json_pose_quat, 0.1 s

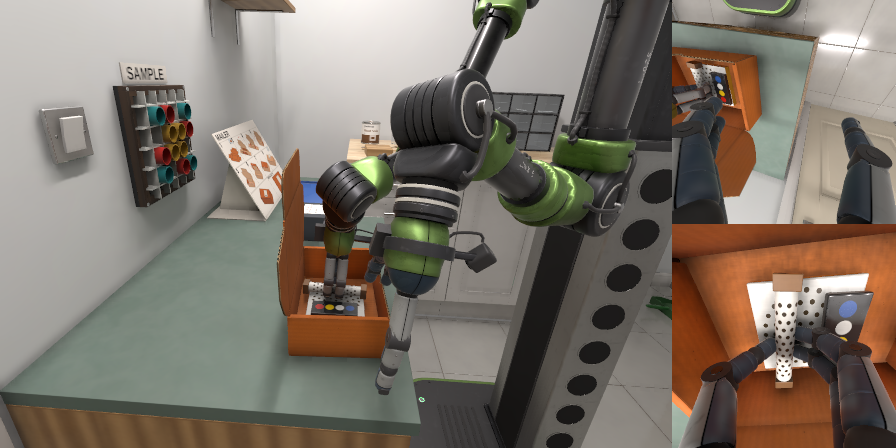R 447 147 855, 7 0 -100, -5 100 0, 15, tips 0 -15 144, 12 18 145, -12 15 146. L 374 409 980, 18 -25 -95, -1 97 -26, 126, tips 0 75 145, 12 -74 146, -12 -74 147. Base. Camera 415 756 1240, 5 -93 -38, -100 -6 3
{"right": {"position": [0.447, 0.147, 0.855], "rotation": [0.035, -0.027, 0.999, 0.000], "gripper": 0.015, "thumb": [0.000, -0.015, 0.144], "index": [0.012, 0.018, 0.145], "middle": [-0.012, 0.015, 0.146]}, "left": {"position": [0.374, 0.409, 0.980], "rotation": [0.088, -0.016, 0.988, -0.128], "gripper": 0.126, "thumb": [0.000, 0.075, 0.145], "index": [0.012, -0.074, 0.146], "middle": [-0.012, -0.074, 0.147]}, "base": [0.000, 0.000, 0.000]}

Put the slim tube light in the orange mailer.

{"right": {"position": [0.446, 0.146, 0.852], "rotation": [0.035, -0.028, 0.999, -0.001], "gripper": 0.001, "thumb": [0.000, -0.009, 0.142], "index": [0.012, 0.015, 0.144], "middle": [-0.012, 0.007, 0.143]}, "left": {"rotation": [0.088, -0.016, 0.988, -0.127], "gripper": 0.120, "thumb": [0.000, 0.066, 0.145], "index": [0.012, -0.065, 0.146], "middle": [-0.012, -0.066, 0.147]}}
